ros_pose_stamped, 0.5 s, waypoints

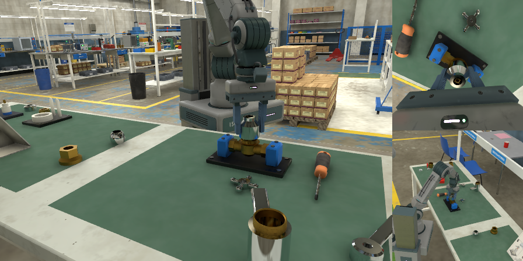R 459 -254 96, 0 0 -100, -42 -91 -1, 50. Base. Camera 964 -731 325, -80 51 -32, 54 84 -4
pose: {position: {x: 0.4592, y: -0.2542, z: 0.0961}, orientation: {x: -0.977, y: 0.213, z: -0.001, w: 0.003}}
gripper: {position: 0.0501}
base: {forward: 0.0000, left: 0.0000, turn_left: 0.000}

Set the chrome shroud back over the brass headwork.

pose: {position: {x: 0.4591, y: -0.2539, z: 0.0863}, orientation: {x: -0.915, y: 0.403, z: -0.002, w: 0.001}}
gripper: {position: 0.0400}
base: {forward: -0.0002, left: 0.0000, turn_left: 0.000}
